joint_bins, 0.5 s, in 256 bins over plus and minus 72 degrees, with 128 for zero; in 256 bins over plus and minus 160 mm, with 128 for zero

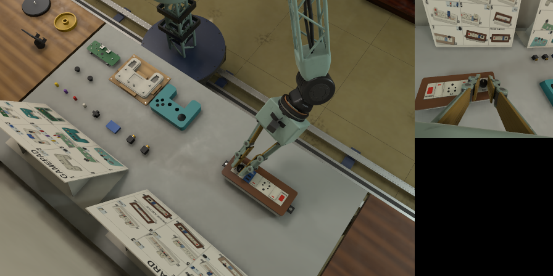R joints 24 65 85 114 -46 -44, 775 -576 80, -18 -64 -74, -96 26 0, 23. Torso joints 228. Base. Camera 925 -902 1124, -26 30 -92, 80 60 -3

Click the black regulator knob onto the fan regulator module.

128 128 128 128 127 128 21 128 128 128 128
